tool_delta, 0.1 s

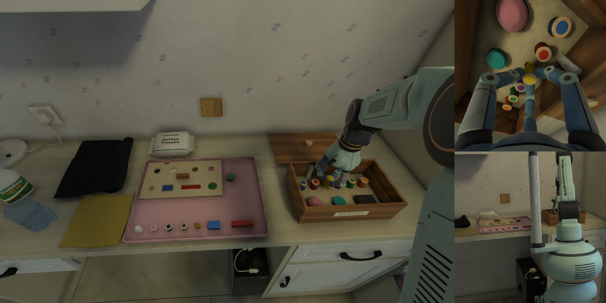R 339 554 418, 0 100 -1, -5 1 100, 21, tips 0 -19 146, 16 9 146, -15 9 146. Base. Head -3 46. Camera 617, 0 72 70, 100 0 0

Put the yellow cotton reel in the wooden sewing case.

R500500506500500500485t500509496i491493495m509493495 B500500500
